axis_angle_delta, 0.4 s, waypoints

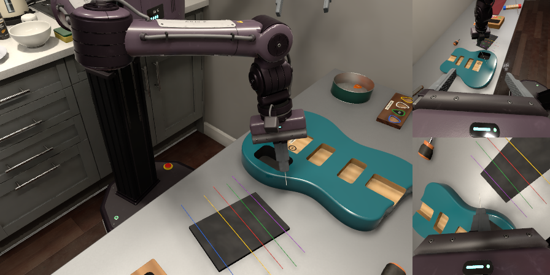R 605 -192 96, 31 -8 -95, -87 -42 -25, 0. L 483 145 318, 25 -76 -60, -97 -14 -22, 110. Camera 746 -728 622, -41 64 -64, 84 54 -1

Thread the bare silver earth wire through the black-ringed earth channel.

right position: -0.4 9.2 0.0; rotation: 0.32 -0.07 -0.95 14.7; gripper: 0.0
left position: 0.0 0.1 0.0; rotation: -0.26 -0.95 0.19 0.1
